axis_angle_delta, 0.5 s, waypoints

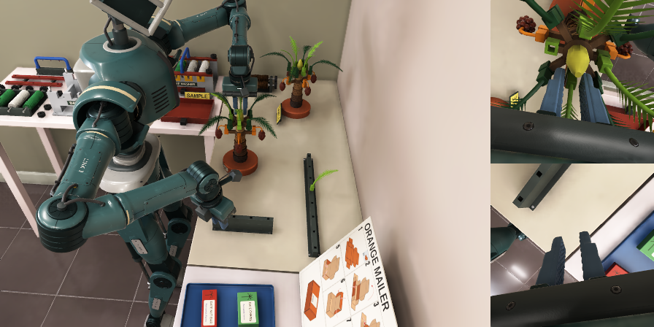R 317 -304 1012, 14 20 -97, 82 -57 0, 19. L 339 129 1083, 0 8 -100, -100 -1 0, 19. Base. Camera 429 -978 1823, -5 75 -66, 100 7 0

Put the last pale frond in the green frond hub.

right position: 9.1 9.1 1.2; rotation: -0.10 0.03 0.99 33.2; gripper: 2.6
left position: 0.0 0.2 8.5
base: 0.0 0.0 0.0
